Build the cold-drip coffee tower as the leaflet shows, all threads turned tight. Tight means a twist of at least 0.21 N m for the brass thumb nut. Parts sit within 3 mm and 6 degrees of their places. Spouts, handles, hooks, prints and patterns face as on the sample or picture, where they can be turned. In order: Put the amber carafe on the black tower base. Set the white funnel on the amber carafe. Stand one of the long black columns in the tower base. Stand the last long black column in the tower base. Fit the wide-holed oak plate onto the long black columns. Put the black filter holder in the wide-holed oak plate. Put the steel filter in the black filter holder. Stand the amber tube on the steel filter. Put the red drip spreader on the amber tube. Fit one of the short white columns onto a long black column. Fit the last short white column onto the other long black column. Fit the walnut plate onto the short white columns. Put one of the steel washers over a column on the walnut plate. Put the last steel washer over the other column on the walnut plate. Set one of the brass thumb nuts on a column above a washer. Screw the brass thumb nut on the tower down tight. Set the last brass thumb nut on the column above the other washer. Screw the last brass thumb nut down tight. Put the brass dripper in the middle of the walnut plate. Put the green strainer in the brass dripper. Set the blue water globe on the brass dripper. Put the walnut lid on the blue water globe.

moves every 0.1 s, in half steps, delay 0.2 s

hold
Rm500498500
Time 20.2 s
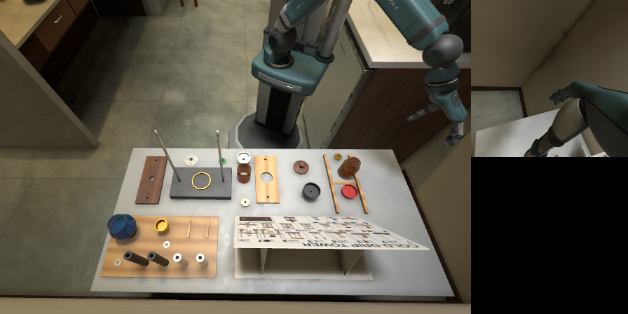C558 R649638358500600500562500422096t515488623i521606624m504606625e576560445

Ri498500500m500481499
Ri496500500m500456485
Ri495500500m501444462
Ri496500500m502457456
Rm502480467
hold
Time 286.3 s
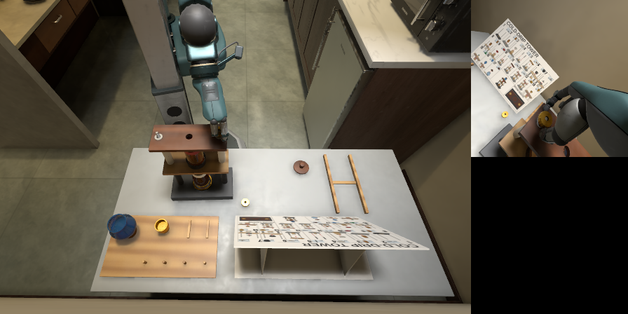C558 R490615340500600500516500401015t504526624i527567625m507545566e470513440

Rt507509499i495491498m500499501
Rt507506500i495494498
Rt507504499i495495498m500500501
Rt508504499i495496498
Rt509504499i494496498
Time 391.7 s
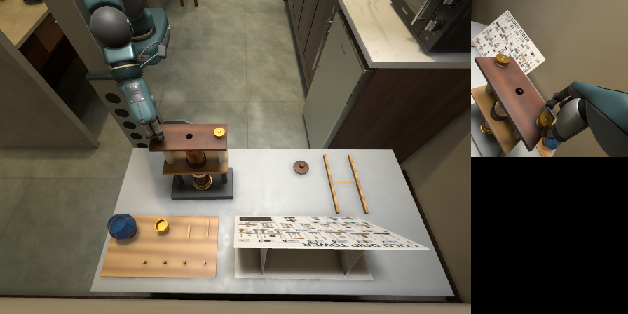C558 R450615339500600499530499405010t507529624i522564626m506544570e415518439

Rt504499500i498502500
Rt502496499i499504499
Rt500496499i501504499
Rt494499500i506502500
Rt488503500i512498500
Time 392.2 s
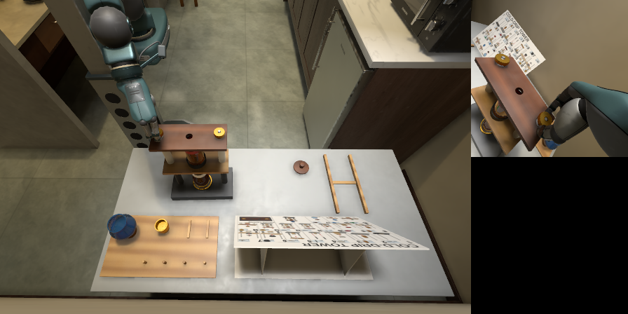C558 R450615339500600499530499404016t514525624i515567625m506544570e415518439

Rt485507500i515494500
Rt488508500i511492500
Rt496508500i504492500
Rt503509500i497491499
Rt507509499i494491498
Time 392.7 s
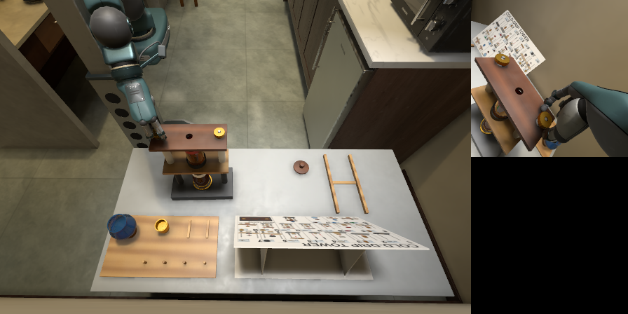C558 R450615339500600499530499404011t500528624i530564625m506544570e415518439

Rt507506500
Rt508505500i496494498
Rt508504500i495495498
Rt509504499i494495498
Rt510504499i493495498
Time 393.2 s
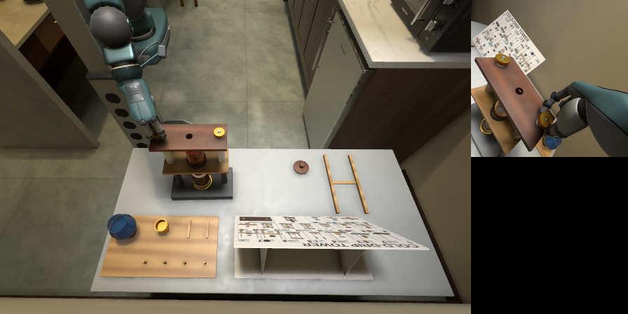C558 R450615339500600499530499404004t501533624i528560626m506544570e415518439

Rt511505498i493495497
Rt512506498i494494497
Rt511507498i494493498
Rt510508498
Rt505500500i497500500
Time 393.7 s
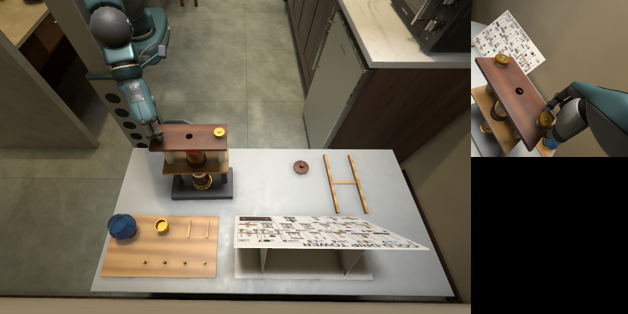C558 R450615339500600499530499405012t508528624i520564626m506544570e415518439

Rt503497499i499503499
Rt501497499i500504499
Rt497498499i504503499
Rt490501500i510500500
R500502500t485505500i514495500
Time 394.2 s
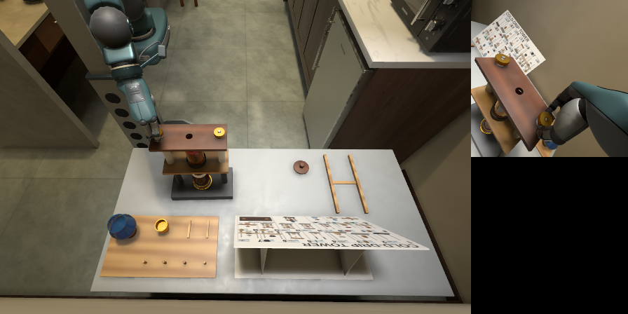C558 R450615339500600499530499404017t515524624i515568625m506544570e415518439

Rt485508500i513492500
Rt493508500i507492500
Rt501509500i500492499
Rt506509500i495491499
Rt508506500
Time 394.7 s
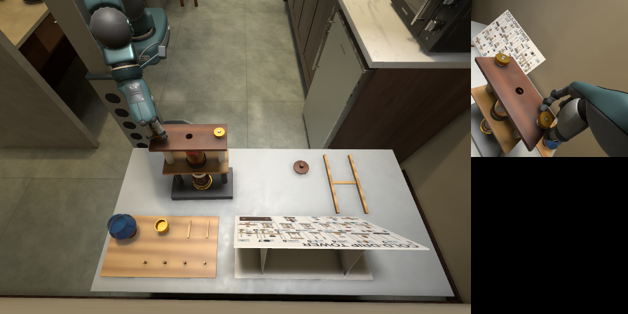C558 R450615339500600499530499404008t498530624i531562625m506544570e415518438

Ri495494499
Rt508505500i495495498
Rt508504499i494495497
Rt510504499i494495497
Rt511504498i493495497
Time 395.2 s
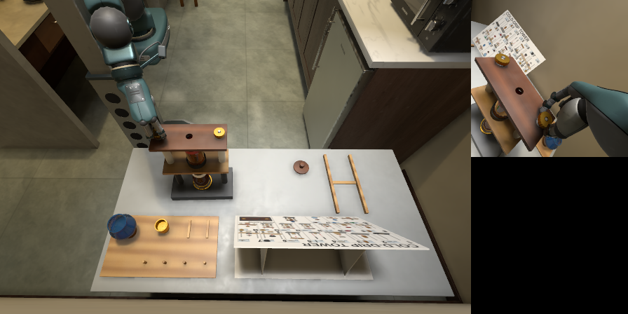C558 R450615339500600499530499404005t501532624i528560626m506544570e415518438

Rt512505499i493495498
Rt511507498i493494498
Rt510508498i495493498
Rt506501500i496500500
Rt504499500i498502500
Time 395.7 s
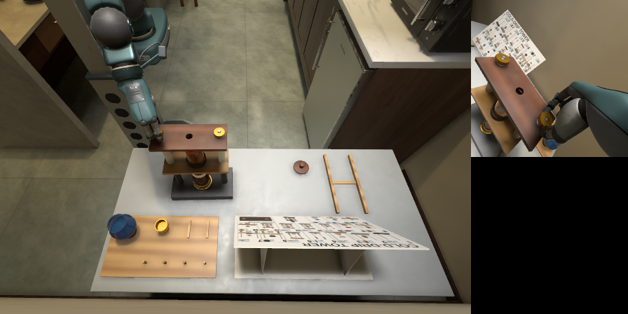C558 R450615339500600499530499405013t509527625i519565626m506544570e415518438

Rt502497500i499504500
Rt499497499i502503499
Rt493499499i508501499
Rt487503500i513497500
Rt485507500i515493500
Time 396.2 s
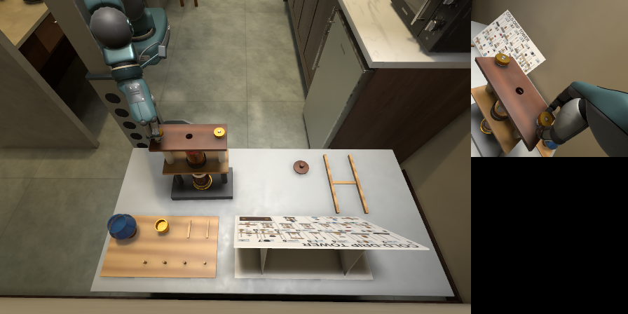C558 R450615339500600499530499404017t515524624i515568626m506544570e415518438

Rt489509500i509492500
Rt497509499i502492499
Rt504510500i496491499
Rt507509499i494491498
Rt508505500i496494499
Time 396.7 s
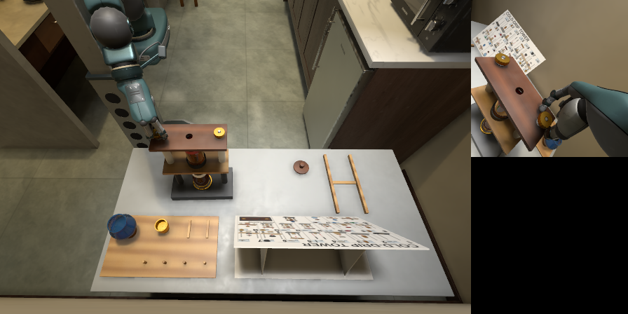C558 R450615339500600499530499404006t498531624i531561625m506544570e415518438

Ri496494498
Rt508504500i495495498
Rt510504499i494495498
Rt511504499i493496498
Rt512505498i493495497
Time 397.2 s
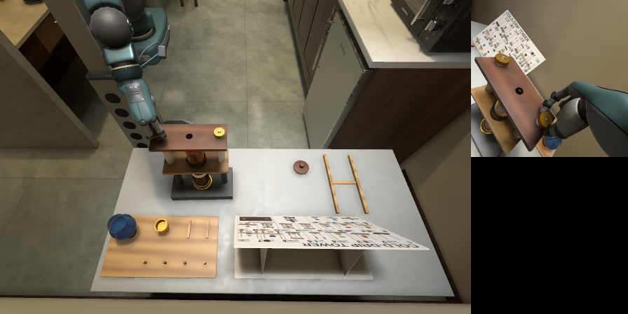C558 R450615339500600499530499404005t501532624i528560626m506544570e415518438

Rt512506498i493494497
Rt511507498i494493498
Rt509508498
Rt505500500i497501500
Rt503497500i499503500
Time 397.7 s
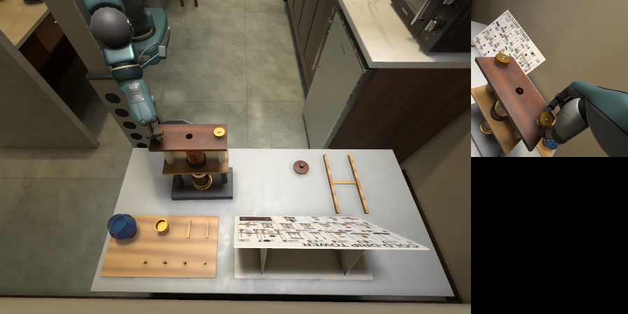C558 R450615339500600499530499405013t510527624i518565625m506544570e415518438

Rt501497500i500504500
Rt495498500i505502500
Rt489502500i511499500
Rt485506500i515494500
Rt487508499i513493499
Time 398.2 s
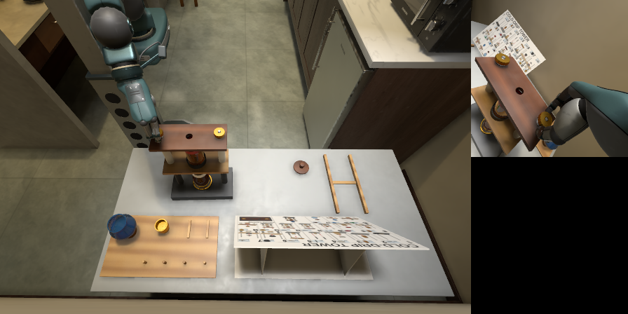C558 R450615339500600499530499404018t514524624i516569626m506544570e415518438

Rt494508499i505492499
Rt502509499i498491498
Rt506509500i494491499
Rt508506501i495493499
Rt507505500
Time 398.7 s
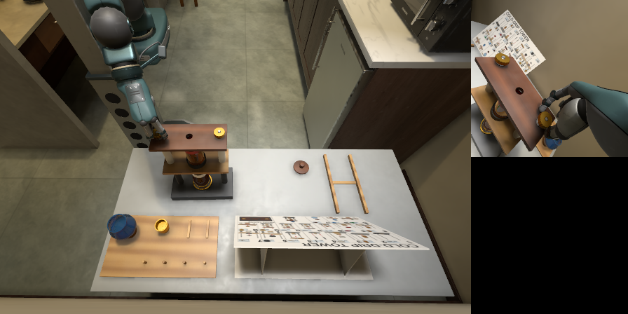C558 R450615339500600499530499404005t499532624i531560625m506544570e415518438

Rt508505500i495495498
Rt509504499i494495498
Rt510504499i493496498
Rt511504498i493495497
Rt512506498i493494497
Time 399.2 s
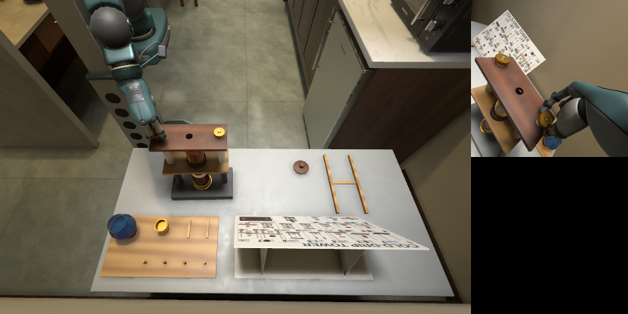C558 R450615339500600499530499405006t502532625i527561626m506544570e415518438

Rt512507498i494493497
Ri495493498
Rt506501500i497500500
Rt503498500i498502500
Rt502497500i500504500
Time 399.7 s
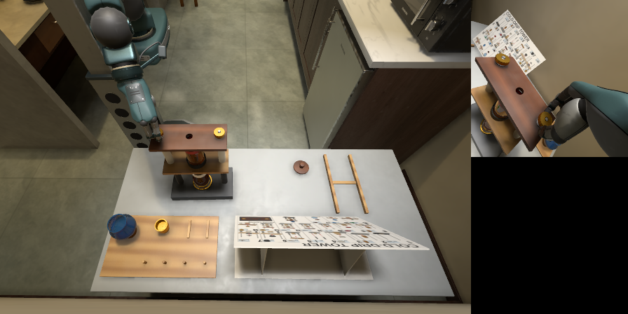C558 R450615339500600499530499405013t512526624i517565626m506544570e415518438

Rt498497499i503503499
Rt491500499i508500499
Rt485504500i513496500
Rt485508500i514493500
Rt491508500i509492500
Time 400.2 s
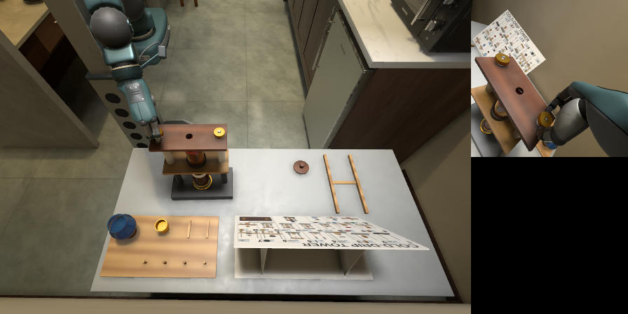C558 R450615339500600499530499404018t512523624i518569625m506544570e415518438

Rt499509499i501492499
Rt506509500i496491499
Rt507509499i494491498
Rt507505500i495494499
Rt507505500
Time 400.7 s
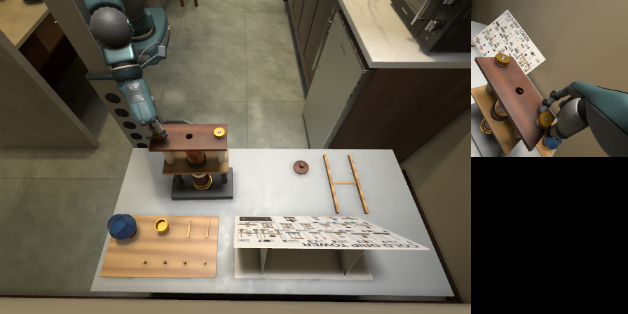C558 R450615339500600499530499404004t499533624i530559625m506544570e415518438

Rt509504500i495495498
Rt510504499i494495497
Rt511504498i493496497
Rt512505498i493495497
Rt512506498i493494498
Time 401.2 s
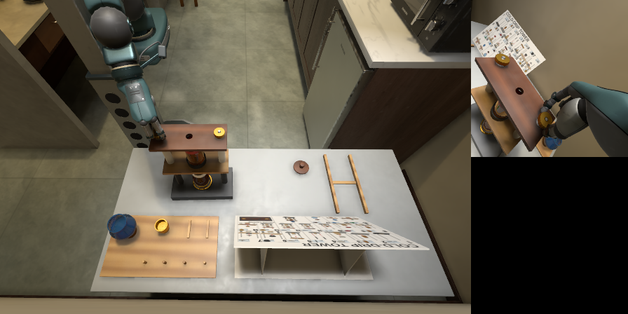C558 R450615339500600499530499405007t502531624i526561626m506544570e415518438

Rt511508498i494493498
hold
Rt504499500i498501500
Rt502497500i499504500
Rt500497500i501504500
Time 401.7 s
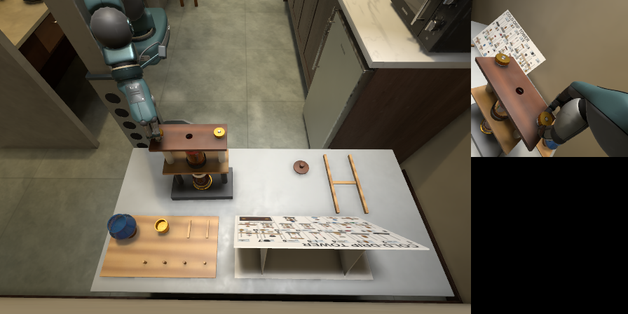C558 R450615339500600499530499405013t513527624i516565626m506544570e415518438

Rt494499500i506502500
Rt488502500i512497500
Rt485506500i515493500
Rt488508500i511492500
Rt496509499i504492499
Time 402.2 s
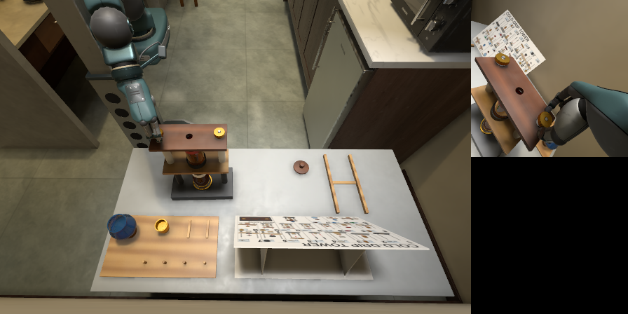C558 R450615339500600499530499404018t509524624i521569626m506544570e415518438

Rt503510499i497491498
Rt507509499i494491498
Rt508506500i495493498
Rt507505500i495494498
Rt508504500i495495498
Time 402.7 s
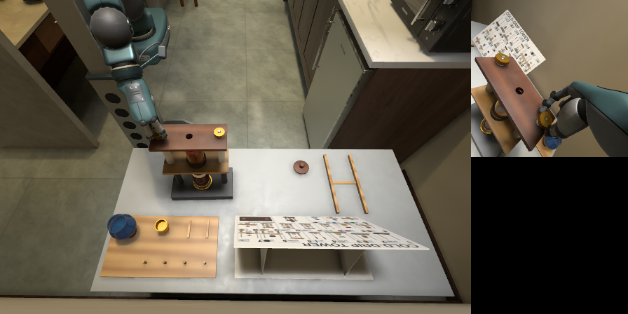C558 R450615339500600499530499404004t500533624i530559625m506544570e415518438

Rt509504499i494495498
Rt511504499i494495498
Rt511505498i493495497
Rt512506498i493494497
Rt511507498i494493498
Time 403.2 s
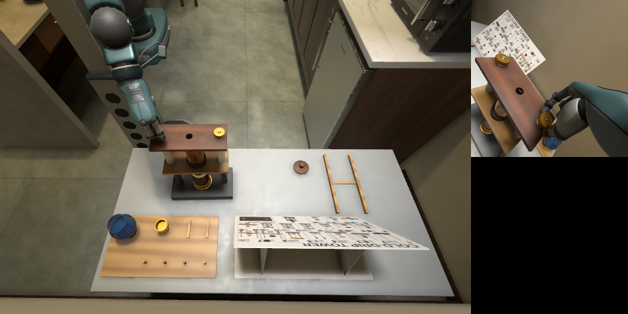C558 R450615339500600499530499405008t503530624i525562626m506544570e415518438

Rt510508498i496492498
Rt505501500i497500500
Rt504498500i499503500
R500500500t502497500i500504500
Rt498498499i504502499
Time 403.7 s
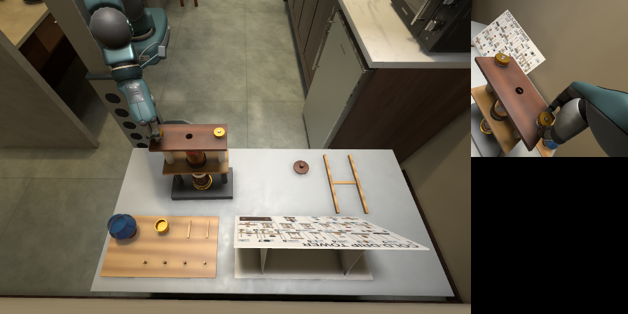C558 R450615339500600499530499404014t513526624i515566626m506544570e415518438

Rt490501499i510499499
Rt485505500i514495500
Rt485508500i513493500
Rt493509500i507492500
Rt501509500i500491499
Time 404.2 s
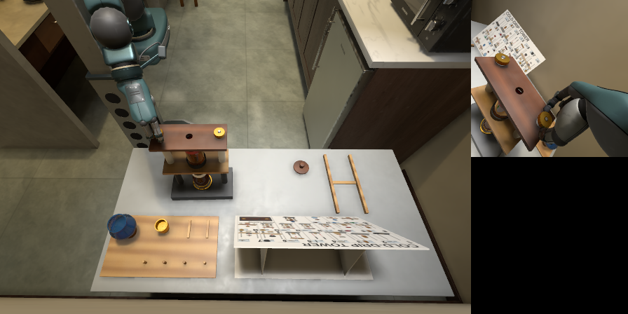C558 R450615339500600499530499404016t506525624i524567625m506544570e415518438

Rt506510499i495491498
Rt508506500i494493498
hold
Rt508505500i495494498
Rt509504499i495494498
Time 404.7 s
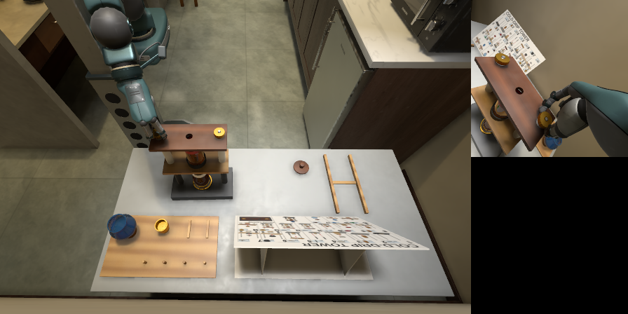C558 R450615339500600499530499404004t500533624i530560625m506544570e415518438

Rt511504499i494495498
Rt512505499i493495498
Rt512506498i492494497
Rt511507498i493493497
Rt510508498
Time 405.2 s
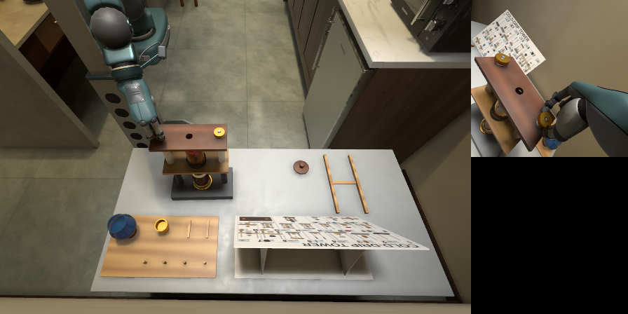C558 R450615339500600499530499404010t504529624i524563626m506544570e415518438

Rt506501500i497499500
Rt504499500i498501500
Rt503496500i499503500
Rt500497499i502502499
Rt493499499i507501499
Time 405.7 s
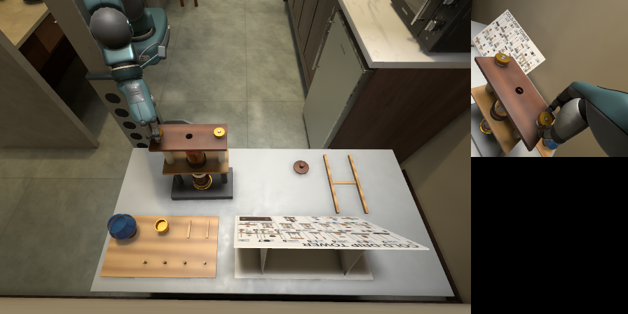C558 R450615339500600499530499404015t513526625i515567626m506544570e415518438

Rt487504500i513497500
Rt485507500i515494500
Rt490509500i510492500
Rt497509499i502492499
Rt504509500i496491499
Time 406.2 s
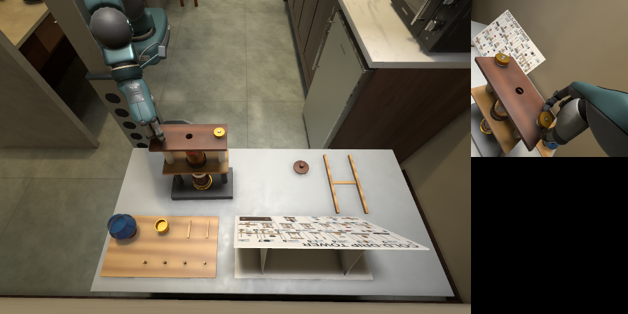C558 R450615339500600499530499404014t503526624i527566626m506544570e415518438

Rt507509499i494491498
Rt507505500i495493498
Rt508505500i495494498
Rt509504500i495495498
Rt510504499i494495498
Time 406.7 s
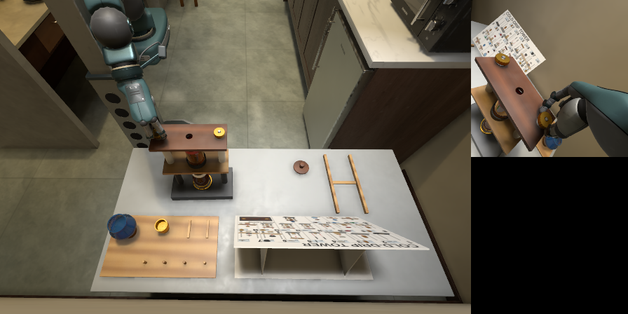C558 R450615339500600499530499404004t500533624i529560626m506544570e415518438

Rt510505499i493495498
Rt511505498i493494497
Rt511506498i494494497
Rt510507498i494493498
Rt508508498
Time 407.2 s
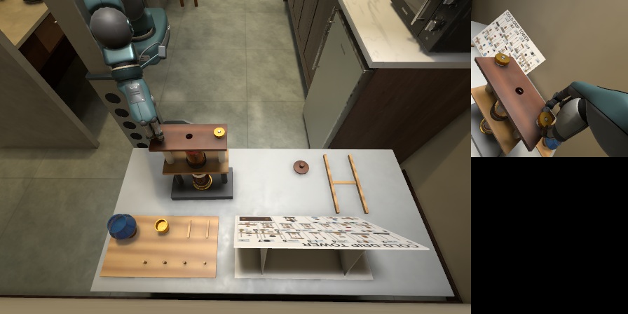C558 R450615339500600499530499405010t507529625i522564626m506544570e415518438

Rt504499500i497501500
Rt502496500i499503500
R500500500i501504500
Rt496498500i505502500
Rt489502500i511499500
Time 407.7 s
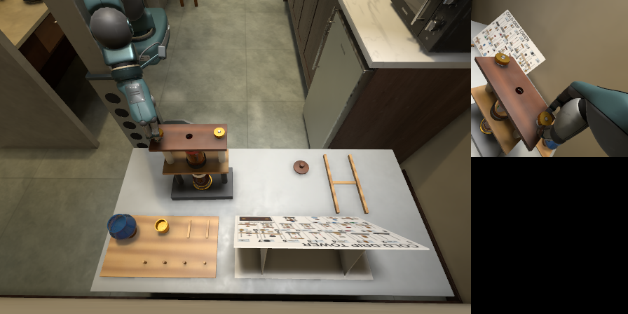C558 R450615339500600499530499404015t514525624i515567626m506544570e415518438

Rt484506499i514494499
Rt486508499i512493499
Rt494508499i505492499
Rt502509500i499492499
Rt507509500i495491499
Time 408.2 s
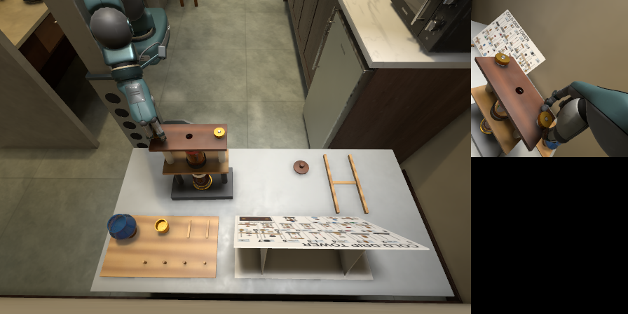C558 R450615339500600499530499404011t500528624i529564625m506544570e415518438

Rt508506501
Rt507504500
Rt508504500i495495498
Rt509503499i494495498
Rt510503499i493496498
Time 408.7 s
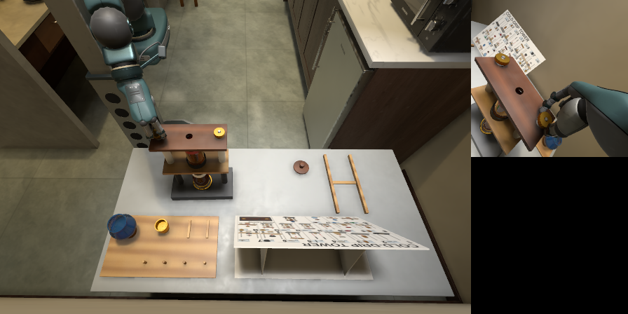C558 R450615339500600499530499404003t501534624i529559626m506544570e415518438

Rt511504498i493495497
Rt511505498i493495497
Rt511507498i494494497
Rt510508498i496493498
Rt506500500i497500500
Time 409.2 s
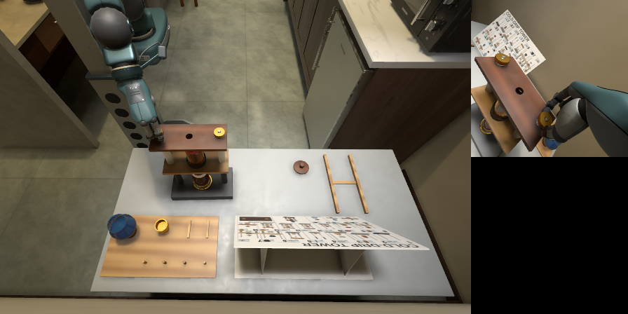C558 R450615339500600499530499404011t508528624i521564626m506544570e415518438

Rt503497500i498503500
Rt502496500i499504500
R500500500t498497500i502503500
Rt492500500i509500500
Rt486504500i514496500
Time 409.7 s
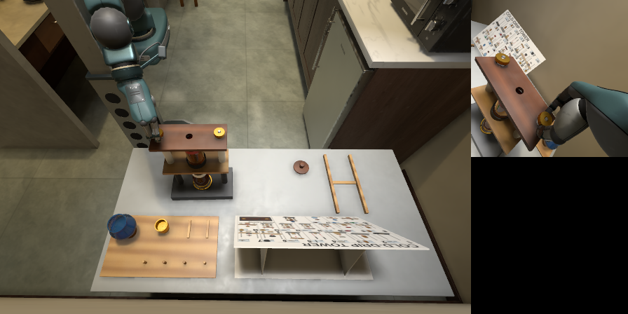C558 R450615339500600499530499404016t514525624i515567625m506544570e415518438

Rt485508500i514493500
Rt491508500i508492500
Rt499509499i501492499
Rt506510499i496491498
Rt507509499i495491498
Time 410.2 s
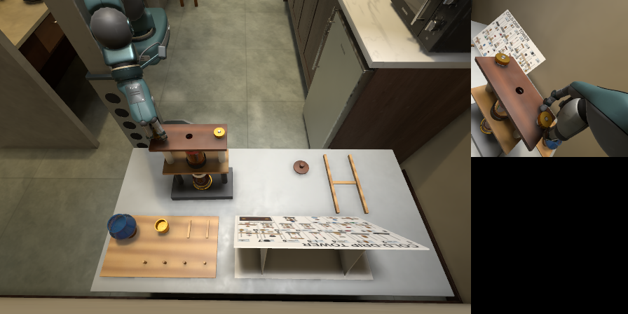C558 R450615339500600499530499404009t499529625i531563626m506544570e415518438

Rt507505500i495494498
Rt507504500i495495498
Rt508503500i494495498
Rt510503499i494496498
Rt511504499i494495498
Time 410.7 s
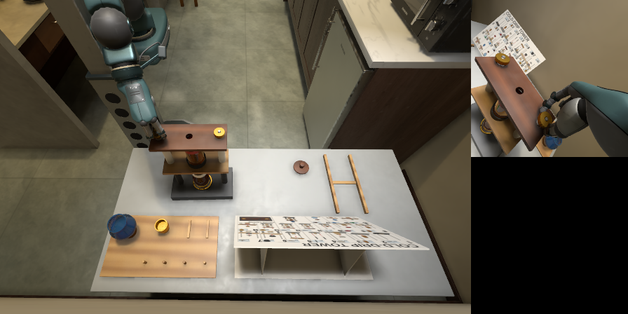C558 R450615339500600499530499404004t501533624i528560626m506544570e415518438

Rt511505498i493495497
Rt511506498i493494498
Rt510507498i494493498
hold
Rt504499500i498501500
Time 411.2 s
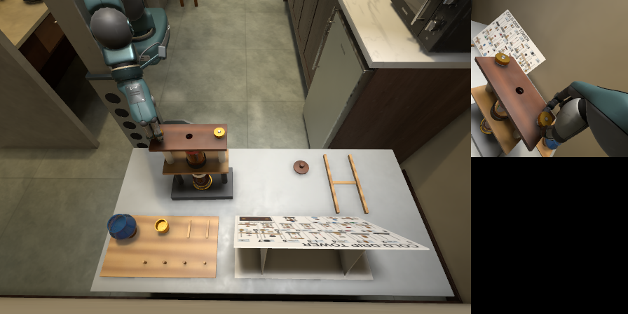C558 R450616339500600499530499405012t509528624i519564626m506544570e415518438

Rt502496499i499504499
Rt500497499i501504499
Rt494499500i506502500
Rt488503500i512498500
Rt485506500i515494500
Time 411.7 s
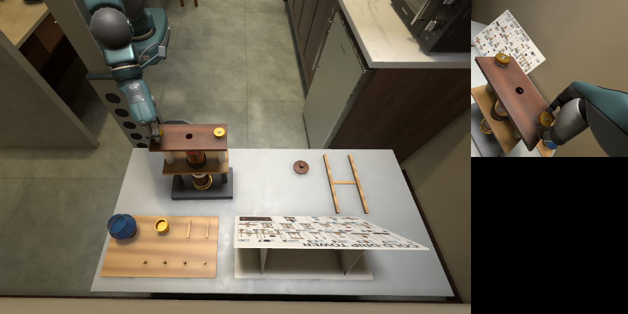C558 R450615339500600499530499404017t514524624i515568625m506544570e415518438

Rt489508500i511492500
Rt496508500i504492500
Rt503509500i497491499
Rt506509499i494491498
Rt507506500
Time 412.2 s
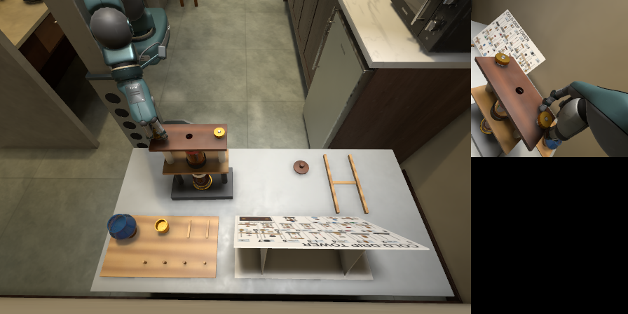C558 R450615339500600499530499404007t499531624i532562626m506544570e415518438

Rt507505500i495494498
Rt508504500i495495498
Rt509504499i494495498
Rt511504499i494495498
Rt511505498i493495497
